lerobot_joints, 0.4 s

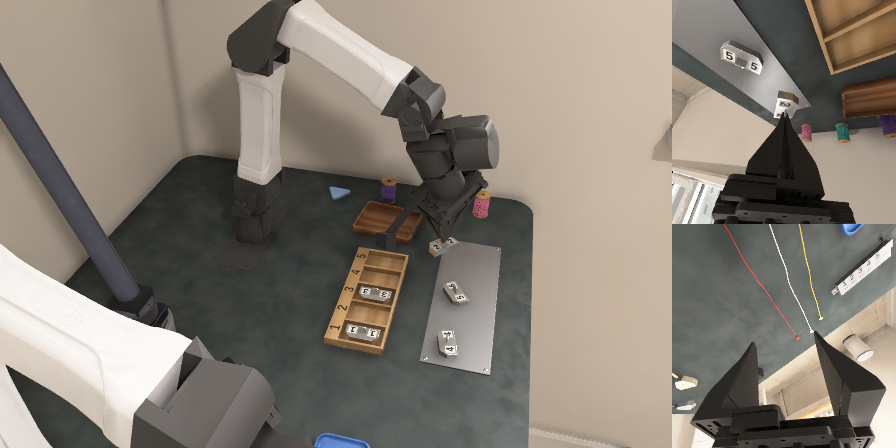R joints -7 -6 113 55 84 24, 346 -302 114, 33 6 -94, 48 85 22, 75. L joints 10 5 110 47 115 52, 401 282 77, 34 36 -87, -73 68 0, 1. Camera 440 -548 691, -21 78 -59, 97 26 0
{"right_j1.pos": -7.3, "right_j2.pos": -6.2, "right_j3.pos": 112.5, "right_j4.pos": 54.8, "right_j5.pos": 84.4, "right_j6.pos": 24.5, "right_grip.pos": 100, "left_j1.pos": 9.6, "left_j2.pos": 5.0, "left_j3.pos": 110.4, "left_j4.pos": 46.7, "left_j5.pos": 114.6, "left_j6.pos": 52.5, "left_grip.pos": 1}

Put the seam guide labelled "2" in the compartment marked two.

{"right_j1.pos": -7.3, "right_j2.pos": -6.2, "right_j3.pos": 112.5, "right_j4.pos": 54.8, "right_j5.pos": 84.4, "right_j6.pos": 24.5, "right_grip.pos": 100, "left_j1.pos": 19.8, "left_j2.pos": -3.0, "left_j3.pos": 118.1, "left_j4.pos": 44.7, "left_j5.pos": 112.4, "left_j6.pos": 46.2, "left_grip.pos": 0}
